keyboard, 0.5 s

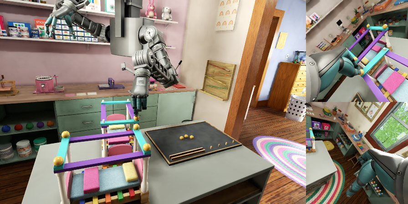R -448 -10 867, 0 100 0, -56 0 -83, 96, tips 15 -12 123, 21 106 124, 4 106 125, -13 107 122. L -48 256 582, 0 100 1, -2 -1 100, 0, tips 15 -41 125, 17 -52 126, 6 -44 74, -10 -40 66. Base. Camera 507, 2 34 94, 100 -6 0

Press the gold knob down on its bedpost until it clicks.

L> f9 w2 k1 thumb 0 3 1 index 0 -3 1 middle 0 0 -4 ring 0 0 -4
